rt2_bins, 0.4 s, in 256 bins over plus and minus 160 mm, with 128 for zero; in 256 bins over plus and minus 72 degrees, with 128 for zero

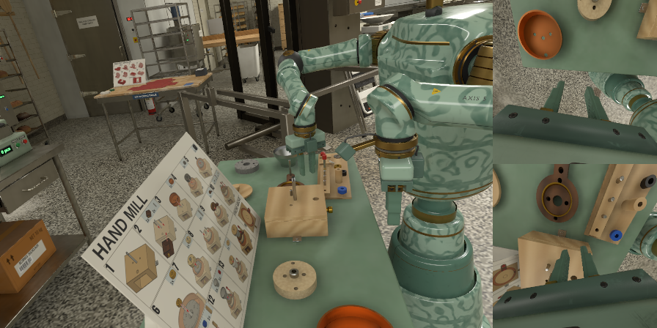R 383 -67 116, 1 0 -100, -98 -21 -1, 23. L 328 356 219, -1 0 -100, -38 -92 0, 40. Base. Camera 604 870 598, -4 -91 -41, -98 10 -14

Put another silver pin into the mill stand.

0 84 94 103 128 129 107 203 128 128 128 128 128 128 163 128 128 128
